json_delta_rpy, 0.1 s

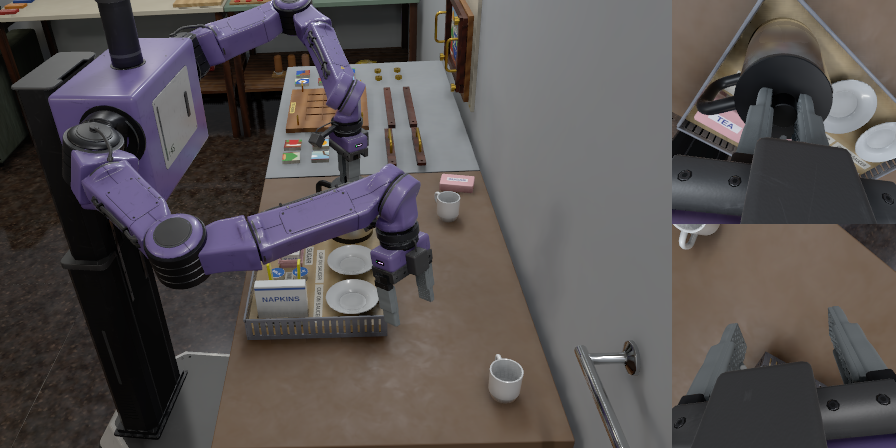R 624 -335 196, 15 -12 -98, -63 -77 0, 76. L 468 116 178, 0 0 -100, 60 -80 0, 22. Base. Camera 651 -1191 937, -14 82 -56, 99 13 -5

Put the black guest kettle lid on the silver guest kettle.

{"right": {"position": {"x": 5.1, "y": -1.6, "z": -12.4}}, "left": {"position": {"x": -0.1, "y": 0.0, "z": -1.5}, "grip": 0.13}}
